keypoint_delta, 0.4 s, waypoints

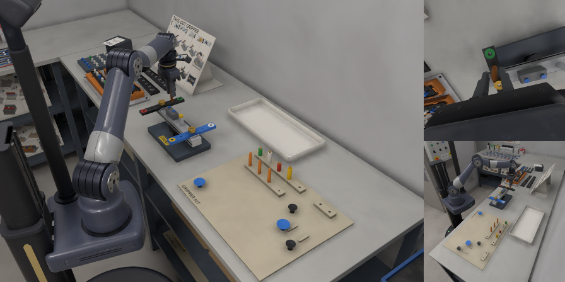R -197 815 1470, 0 100 0, 54 0 -84, 26. Camera 972, -2 59 81, 100 3 0

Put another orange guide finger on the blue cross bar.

R506456493501501500501501500
